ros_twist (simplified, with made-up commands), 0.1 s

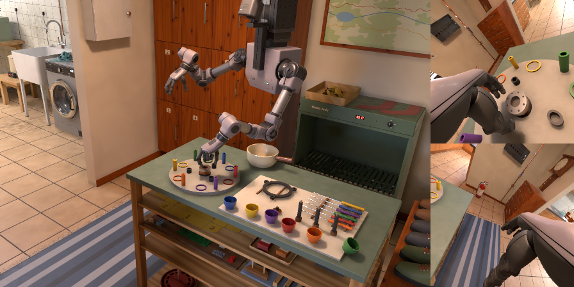R 460 -313 292, 0 0 -100, 100 0 0, 96, tips 15 -12 123, 26 105 124, 5 106 125, -16 106 122, -40 102 103. L 600 247 91, 1 -1 -100, -94 33 -1, 56, tips 15 -11 124, 24 -82 125, 5 -82 126, -11 -40 66, -27 -37 60. Base. Camera 1517 1615 931, -52 -75 -41, -83 56 3

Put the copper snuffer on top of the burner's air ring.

right_twist: {linear: {x: 0.000, y: 0.000, z: 0.000}, angular: {x: 0.00, y: 0.00, z: 0.00}}
right_gripper: {position: 0.096}
right_thumb: {thumb_x: 0.000, thumb_y: 0.000, thumb_z: 0.000}
right_index: {index_x: 0.000, index_y: 0.000, index_z: 0.000}
right_middle: {middle_x: 0.000, middle_y: 0.000, middle_z: 0.000}
right_ring: {ring_x: 0.000, ring_y: 0.000, ring_z: 0.000}
right_little: {little_x: 0.000, little_y: 0.000, little_z: 0.000}
left_twist: {linear: {x: -0.055, y: 0.265, z: 0.033}, angular: {x: 0.01, y: -0.01, z: 0.09}}
left_gripper: {position: 0.037}
left_thumb: {thumb_x: 0.000, thumb_y: -0.036, thumb_z: 0.000}
left_index: {index_x: -0.002, index_y: 0.033, index_z: 0.000}
left_middle: {middle_x: 0.000, middle_y: 0.037, middle_z: 0.000}
left_ring: {ring_x: 0.000, ring_y: 0.000, ring_z: 0.000}
left_little: {little_x: 0.000, little_y: 0.000, little_z: 0.000}
cmd_vel: {linear: {x: 0.000, y: 0.000}, angular: {z: 0.00}}
